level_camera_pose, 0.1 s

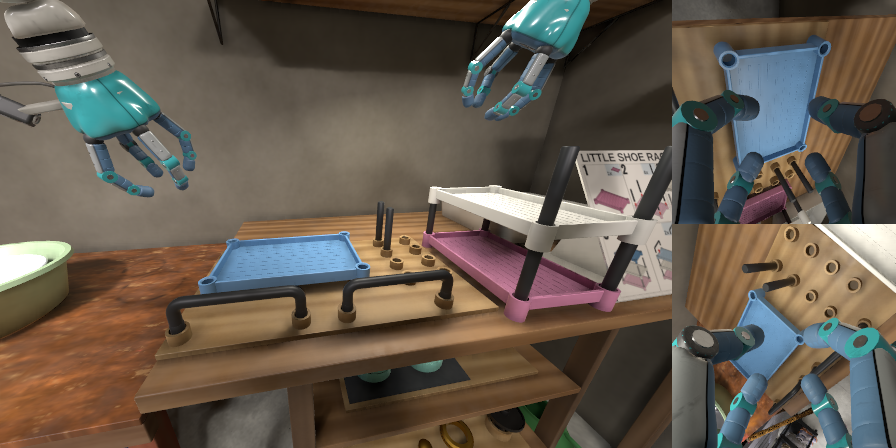R 235 -56 392, -30 86 42, -11 40 -91, 42, tips 0 -27 123, 27 0 123, 0 28 123, -27 0 123. L -246 44 330, 9 87 49, -85 -19 49, 50, tips 0 31 123, 32 0 123, 0 -31 124, -32 0 123. Base. Head -21 20. Camera 279, 0 34 94, 100 0 0
R559486348470586542489540409042t500500500i500500500m500500500r500500500 L439511332509587549415481549050t500500500i500500500m500500500r500500500 B500500500 E500500

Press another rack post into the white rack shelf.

R553486354478584550470543415042m500501500 L438511333509587549415481549050i501500500r500500499
